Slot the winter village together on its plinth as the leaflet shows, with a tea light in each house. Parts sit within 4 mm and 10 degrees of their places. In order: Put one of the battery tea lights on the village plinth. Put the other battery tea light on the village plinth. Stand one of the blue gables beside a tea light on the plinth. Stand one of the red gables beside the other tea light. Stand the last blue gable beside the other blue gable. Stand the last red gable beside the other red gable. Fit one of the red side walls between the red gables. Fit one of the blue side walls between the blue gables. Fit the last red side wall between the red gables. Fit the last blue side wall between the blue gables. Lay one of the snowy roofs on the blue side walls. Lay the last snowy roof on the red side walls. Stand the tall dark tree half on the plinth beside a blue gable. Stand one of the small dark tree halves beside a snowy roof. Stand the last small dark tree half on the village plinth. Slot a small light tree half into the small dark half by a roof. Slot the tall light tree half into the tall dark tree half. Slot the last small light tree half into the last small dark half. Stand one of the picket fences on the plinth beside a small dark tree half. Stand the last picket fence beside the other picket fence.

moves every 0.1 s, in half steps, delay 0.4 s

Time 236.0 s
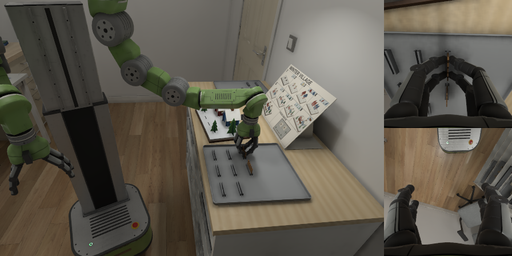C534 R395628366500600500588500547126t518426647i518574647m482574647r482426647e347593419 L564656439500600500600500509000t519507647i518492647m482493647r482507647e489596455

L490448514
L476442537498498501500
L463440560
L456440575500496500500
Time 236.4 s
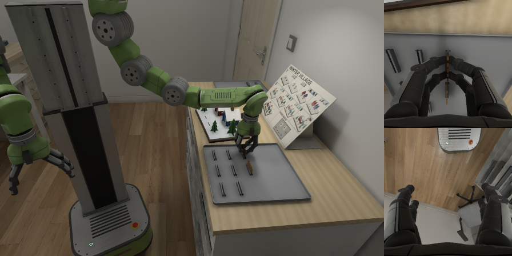C534 R395628366500600500588500547126t518426647i518574647m482574647r482426647e347593419 L564654439500600500600500509000t519506646i518493646m482494646r482506646e488595455

L453442578501496502500
L453444581501496502500
L453450581501496502500
L450472588501494502500
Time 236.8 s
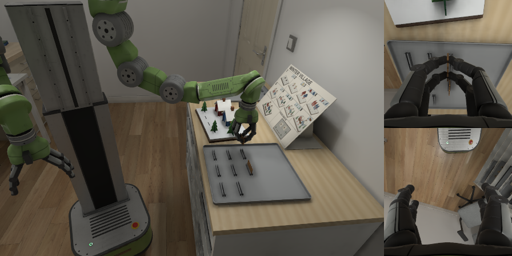C534 R395628366500600500588500547126t518426647i518574647m482574647r482426647e347593419 L560642446501600499600500510000t519505646i518493646m482494646r482506646e485594459

L448492592
L446506593499496503500
L446514593501494502500
L445526591501494502500
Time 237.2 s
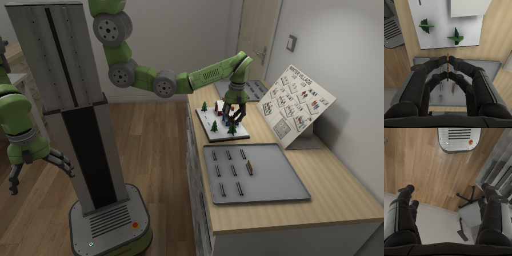C534 R395628366500600500588500547126t518426647i518574647m482574647r482426647e347593419 L550630464501600499599499513000t519505646i518493646m482494646r482506646e476592466

L447536587501496502500
L451544585501496502500
L455548580501496502500
L462550566
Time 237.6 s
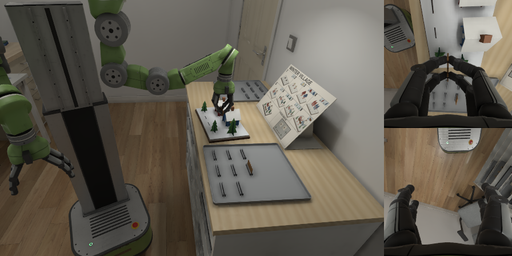C534 R395628366500600500588500547126t518426647i518574647m482574647r482426647e347593419 L540631483501600499599499517000t519505646i518493646m482494646r482506646e467593473

L471550550502498499500
L480542532
L488530518
L493514507
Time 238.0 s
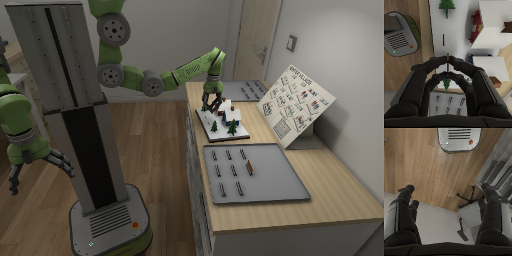C534 R395628366500600500588500547126t518426647i518574647m482574647r482426647e347593419 L529640502500600499598500520000t519505646i518493646m482494646r482506646e460598477

L496504501500498500500
hold
hold
L500504500503502501500
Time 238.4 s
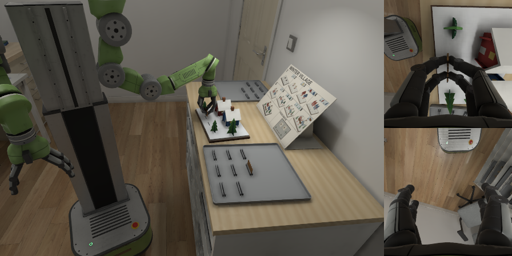C534 R395628366500600500588500547126t518426647i518574647m482574647r482426647e347593419 L525649510500600499598500521000t519505646i518493646m482494646r482506646e457603479

L500512500
L498514501501502502500
L497512499
L497510499
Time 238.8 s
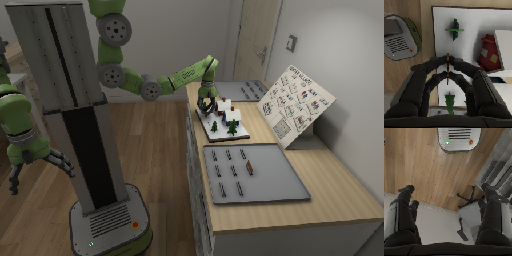C534 R395628366500600500588500547126t518426647i518574647m482574647r482426647e347593419 L525650510500600499598500522000t519505646i518493646m482494646r482506646e456603479

L497510499
L497506499
hold
hold
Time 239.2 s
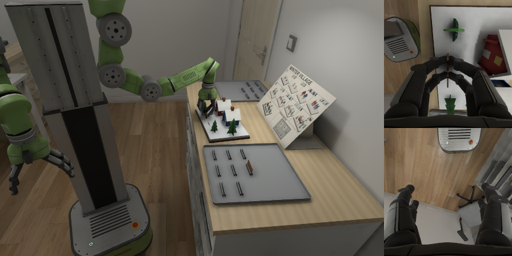C534 R395628366500600500588500547126t518426647i518574647m482574647r482426647e347593419 L525653510499600500598501520000t519505646i518493646m482494646r482506646e457604478

Lt500487494i500519491m500519491r500482491
Lt500499500i500501500m500501500r500499500
Lt500501500i500499500m500499500r500501500
Lt500501500i500499500m500499500r500501500
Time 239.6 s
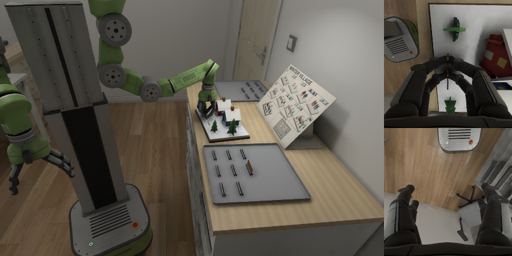C534 R395628366500600500588500547126t518426647i518574647m482574647r482426647e347593419 L525655510499600500598501520000t519505646i518493646m482494646r482506646e456605478

Lt500502499i500499499m500499499r500501499
Lt500502499i500498499m500498499r500502499
Lt500509499i500491499m500491499r500509499
Lt500510500i500490500m500489500r500512500
Li500492501m500492501r500508501
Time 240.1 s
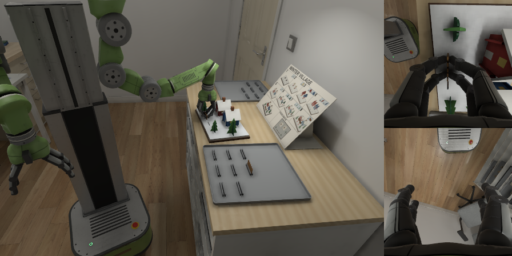C534 R395628366500600500588500547126t518426647i518574647m482574647r482426647e347593419 L525655510499600500598501520001t519508647i518491647m482491647r482509646e456605478

hold
hold
L498496501
L498484501
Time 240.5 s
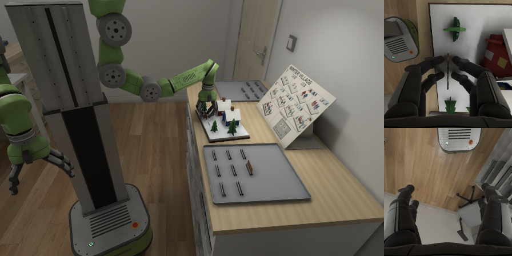C534 R395628366500600500588500547126t518426647i518574647m482574647r482426647e347593419 L525655510499600500598501520018t519517646i518483646m482483646r482517646e456605478

L497464499
L502444492
L507426478
L516428456500502500500
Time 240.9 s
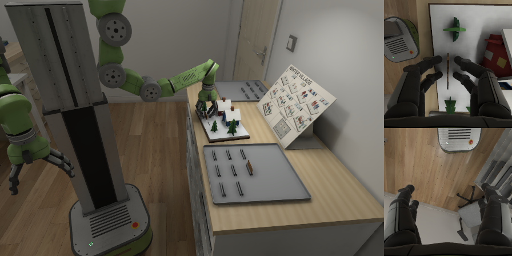C534 R395628366500600500588500547126t518426647i518574647m482574647r482426647e347593419 L525655510499600500598501520022t519519646i518481647m482481647r482519646e456605478

L528450429500504500500
L538466413e520476480
L541474406500504500500
L541480406
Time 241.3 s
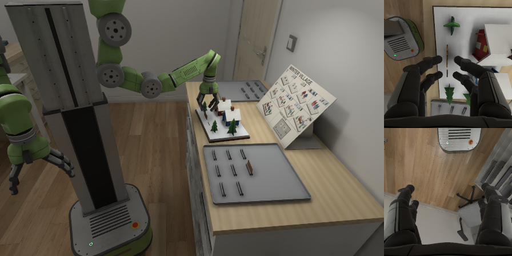C534 R395628366500600500588500547126t518426647i518574647m482574647r482426647e347593419 L526641507500600501598500520022t519519646i518481647m482481647r482519646e458600478

L538488405497504499500
L538490405
L539492407499502498500
L539500407499504498500
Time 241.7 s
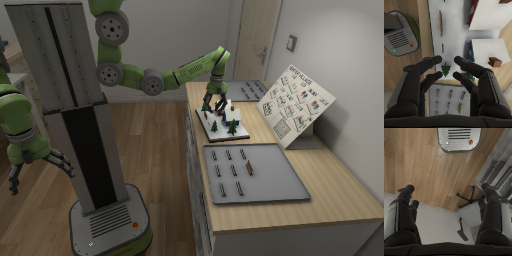C534 R395628366500600500588500547126t518426647i518574647m482574647r482426647e347593419 L535634488499600501598500517022t519519646i518481647m482481647r482519646e462594474

L539510407
L538518408497504499500
L538522408
L538524408499504498500
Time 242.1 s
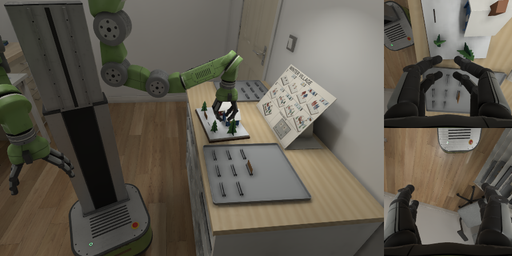C534 R395628366500600500588500547126t518426647i518574647m482574647r482426647e347593419 L544633467499600501599500515022t519519646i518481647m482481647r482519646e469593468

L539524410
L537522411498502497500
L537522411498504497500
Re502502499 L536522416e537472459
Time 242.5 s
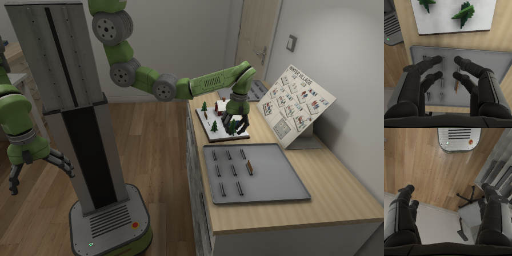C534 R395628366500600500588500547126t518426647i518574647m482574647r482426647e347593419 L553638446499600501599501513022t519519646i518481647m482481647r482519646e479594460

L531520427499502498500
L523520447498502497500
L516520466
L508514483
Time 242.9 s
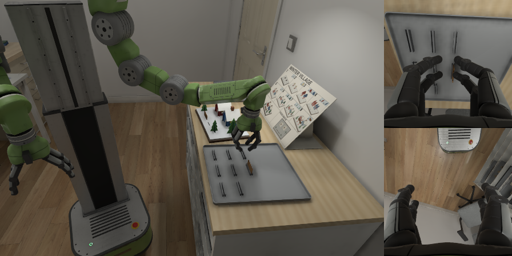C534 R395628366500600500588500547126t518426647i518574647m482574647r482426647e347593419 L561643426499600501599501510022t519519646i518481647m482481647r482519646e488592451

L501504494499500498500
hold
hold
hold
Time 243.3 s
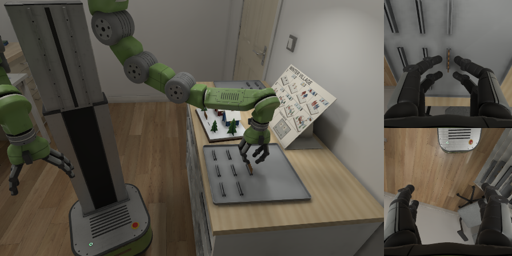C534 R395628366500600500588500547126t518426647i518574647m482574647r482426647e346593419 L566648415499600500600501509022t519519646i518481647m482481647r482519646e494586444

L497518502t500496501i500506500m500506500r500495501
L498536501r500495501
L498538501t500496500m500506500r500495500
L498528501t500494500i500506500m500506500r500493500
L497516502t500494500i500506500m500506500r500493500
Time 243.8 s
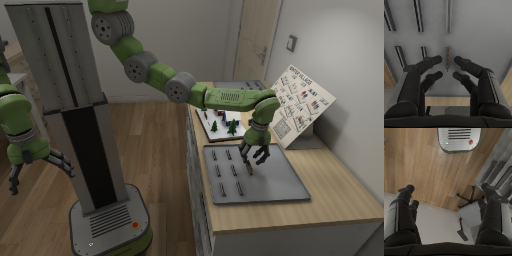C534 R395628366500600500588500547126t518426647i518574647m482574647r482426647e346593419 L566648415500600500600500509022t519519646i518481647m482481647r482519646e494586443

Li500506500m500506500r500494500
Lt500494499i500506499m500506499r500493499
Lt500494499i500505499m500505499
Lt500491496i500514493m500514493r500485493
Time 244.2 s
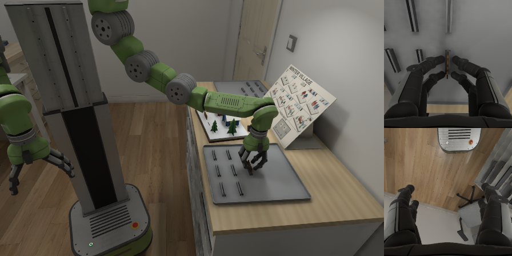C534 R395628366500600500588500547126t518426647i518574647m482574647r482426647e346593419 L566656415500600500600500509011t519514647i518487647m482488647r482513647e494587443

Lt500483490i500527484m500527483r500473483
Lt500477485i500536475m500536475r500464475
Li500534477r500465476
hold
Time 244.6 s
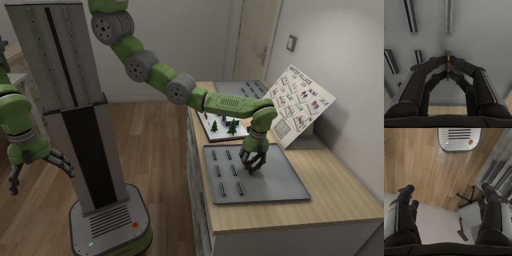C534 R395628366500600500588500547126t518426647i518574647m482574647r482426647e346593419 L566656415500600500600500509000t519508647i518492647m482492647r482508648e494588443

L497486502m500534477r500466477
L497472502
L494460506
L489452517
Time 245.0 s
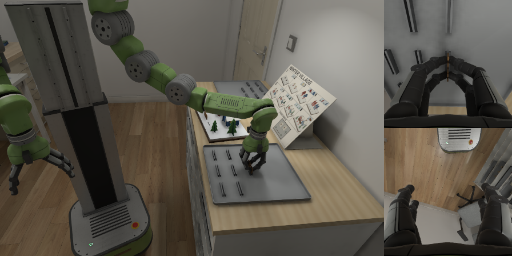C534 R395628366500600500588500547126t518426647i518574647m482574647r482426647e346593419 L566657415500600500600500509000t519506645i518493646m482494646r482506646e494588443

L477456541
L464462569500498500500
L456468586500496500500
L453470593501494502500
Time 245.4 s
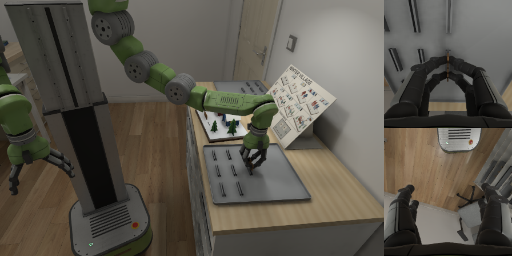C534 R395628366500600500588500547126t518426647i518574647m482574647r482426647e346593419 L566652416500600500600500509000t519506645i518493646m482494646r482506646e494587444

L452474591501494502500
L454474590501496502500
L453474593501496502500
L453474593501494502500
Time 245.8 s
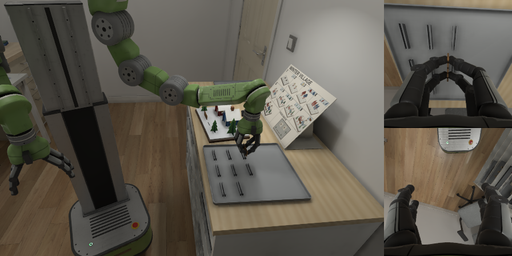C534 R395628366500600500588500547126t518426647i518574647m482574647r482426647e346593419 L560643429501600499599499510000t519506645i518493646m482494646r482506646e486593451

L453474593
L453474593503496501500
L453478593503494501500
L452482594501494502500
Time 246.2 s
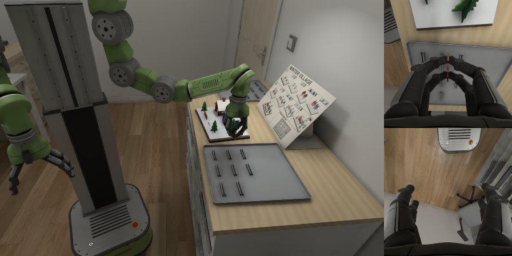C534 R395628366500600500588500547126t518426647i518574647m482574647r482426647e347593419 L550638448501600499599499514000t519506645i518493646m482494646r482506646e476595460

L452490594501496502500
L453502593501496502500
L459532580501496502500
L467558562
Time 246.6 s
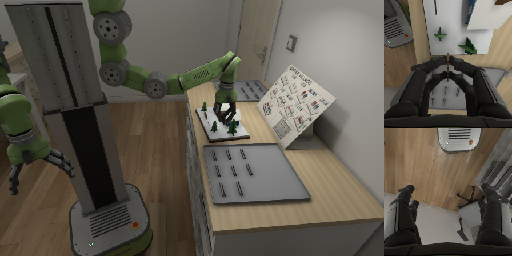C534 R395628366500600500588500547126t518426647i518574647m482574647r482426647e347593419 L541632468502600500598498518000t519506645i518493646m482494646r482506646e467594468

L479570540503498501500
L489566524
L492552513
L494534509
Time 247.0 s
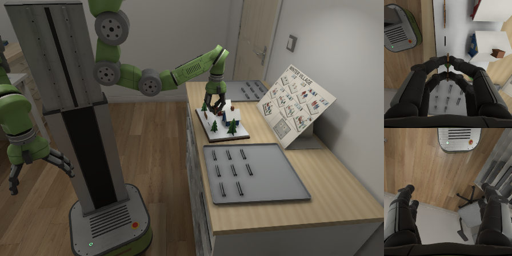C534 R395628366500600500588500547126t518426647i518574647m482574647r482426647e347593419 L532634487502600500598499521000t519506645i518493646m482494646r482506646e459595473

L495518503
hold
hold
hold
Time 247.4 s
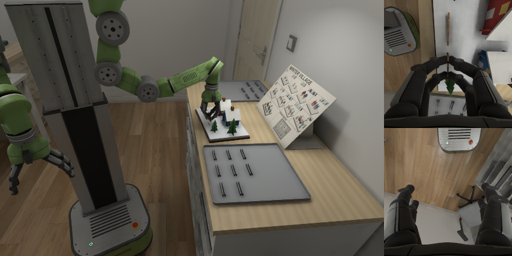C534 R395628366500600500588500547126t518426647i518574647m482574647r482426647e347593419 L529648493501600501598499522000t519506645i518493646m482494646r482506646e456603474

L498504501498500501500
L497512502498502501500
L497514502
L498512501
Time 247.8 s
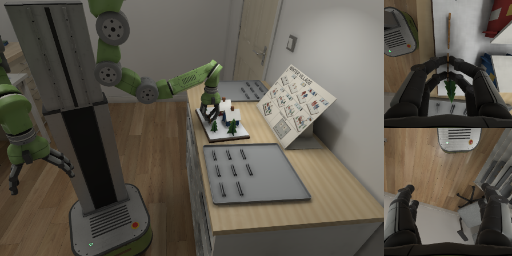C534 R395628366500600500588500547126t518426647i518574647m482574647r482426647e347593419 L528650494501600501598499522000t519506645i518493646m482494646r482506646e455604474

L498510501
L497510499
Lt500479488i500534477
hold
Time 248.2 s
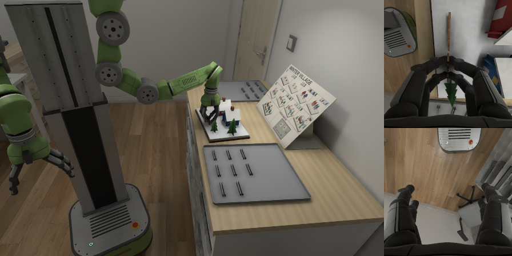C534 R395628366500600500588500547126t518426647i518574647m482574647r482426647e347593419 L528653494500600500598500521000t519506645i518493646m482494646r482506646e455605474

L498500501
hold
Lt500484491i500527484m500527484r500473484
Lt500494498i500510496m500510496r500490496
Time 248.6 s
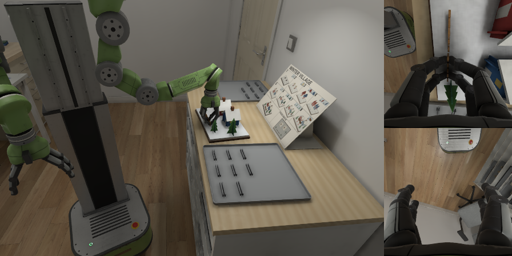C534 R395628366500600500588500547126t518426647i518574647m482574647r482426647e347593419 L528655494501600500598499521000t519506645i518493646m482494646r482506646e455606474

Lt500501500i500499500m500499500r500501500
Lt500501500m500499500r500501500
Lt500501499i500498499m500499499r500501499
Lt500502499i500498499m500498499r500502499
Lt500506500i500494500m500494500r500507500
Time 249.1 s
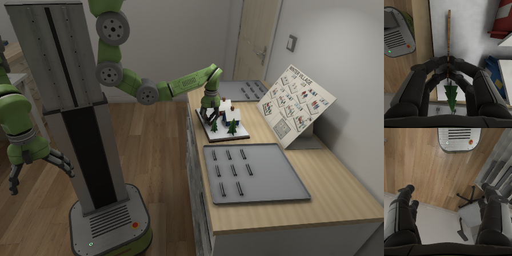C534 R395628366500600500588500547126t518426647i518574647m482574647r482426647e347593419 L528655494501600500598499521000t519506646i518493646m482493646r482506646e455606474

Lt500512500i500488500m500487500r500514500
Lt500516501i500484501m500484501r500517501
Lt500517500i500483500m500483500r500517500
Lr500511500
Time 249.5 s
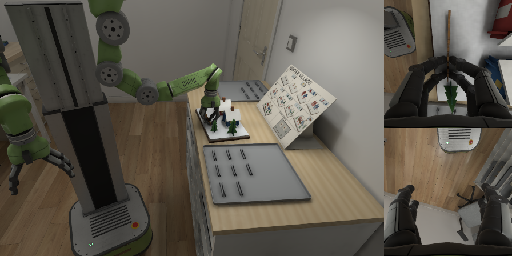C534 R395628366500600500588500547126t518426647i518574647m482574647r482426647e347593419 L528655494501600500598499521002t519509646i518491646m482491646r482509646e455606474

Lt500506500i500493500
hold
hold
hold
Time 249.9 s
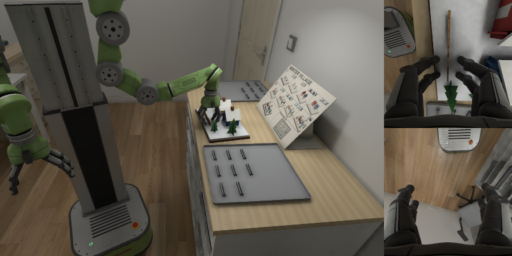C534 R395628366500600500588500547126t518426647i518574647m482574647r482426647e347593419 L528655494501600500598499521037t519527646i518474646m482474647r482527647e455606474

L497496499
L497492499
L498474501
L498452504
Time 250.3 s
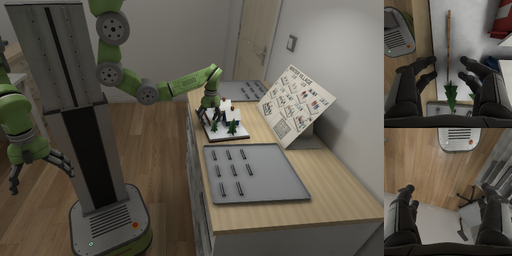C534 R395628366500600500588500547126t518426647i518574647m482574647r482426647e347593419 L528655494501600500598499521045t519531646i518470646m482470646r482530647e455606474

L498430518
L501418538
L502422561
L503434582
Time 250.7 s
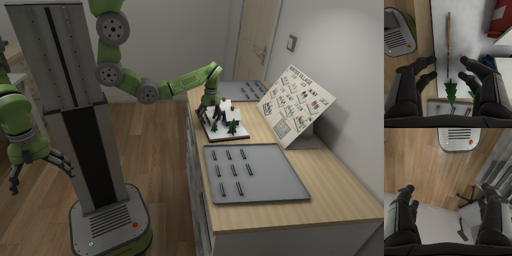C534 R395628366500600500588500547126t518426647i518574647m482574647r482426647e347593419 L528651494501600500598499521045t519531646i518470646m482469646r482530647e455605474

L504448593
L505460599
L506472604
L504480605
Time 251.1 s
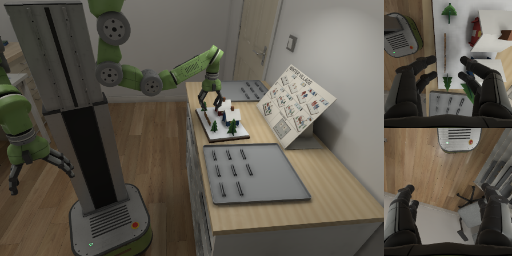C534 R395628366500600500588500547126t518426647i518574647m482574647r482426647e347593419 L529635504501600500598499521045t519531646i518470646m482469646r482530647e459597477

L504482605e531464558
L503482603e531462558
L503484592
L503488577
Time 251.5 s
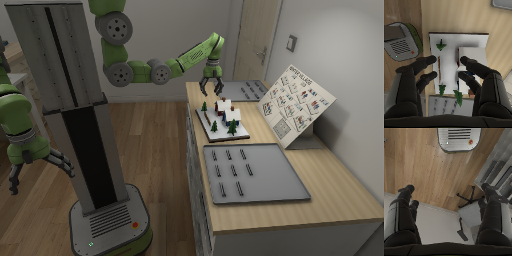C534 R395628366500600500588500547126t518426647i518574647m482574647r482426647e347593419 L531628526500600499598500521045t519531646i518470646m482469646r482530647e466588487

L503490555
L501492538
L500494519
hold
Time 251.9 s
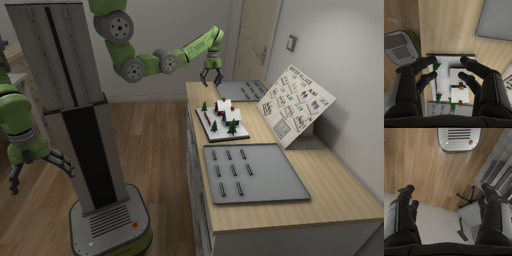C534 R395628366500600500588500547126t518426647i518574647m482574647r482426647e347593419 L532624547500600499598500521045t519531646i518470646m482469646r482530647e473580499

hold
hold
hold
hold
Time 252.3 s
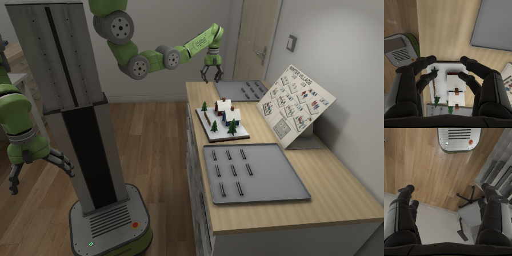C534 R395628366500600500588500547126t518426647i518574647m482574647r482426647e347593419 L533623554500600500598500521045t519531646i518470646m482469646r482530647e476577505

L498500497
hold
hold
hold
hold
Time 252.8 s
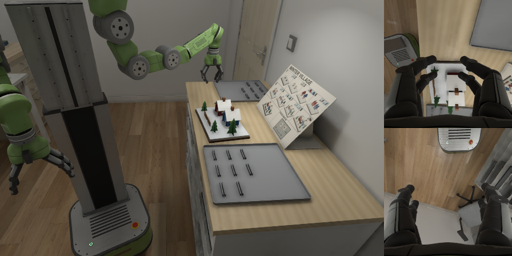C534 R395628366500600500588500547126t518426647i518574647m482574647r482426647e347593419 L533623554501600500598499521045t519531646i518470646m482469646r482530647e475577505

hold
hold
hold
hold
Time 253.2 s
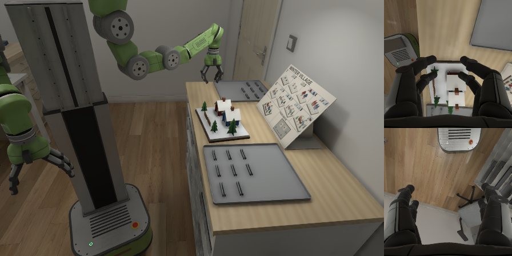C534 R395628366500600500588500547126t518426647i518574647m482574647r482426647e347593419 L533623554501600500598499521045t519531646i518470646m482469646r482530647e475578505

hold
hold
hold
hold
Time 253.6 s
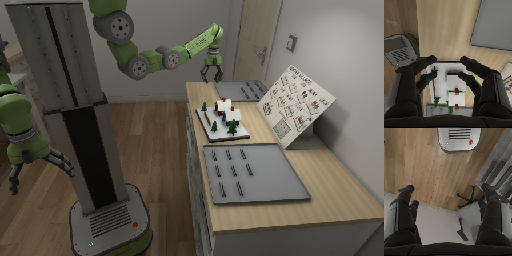C534 R395628366500600500588500547126t518426647i518574647m482574647r482426647e347593419 L533623554501600500598499521045t519531646i518470646m482469646r482530647e475578505

done
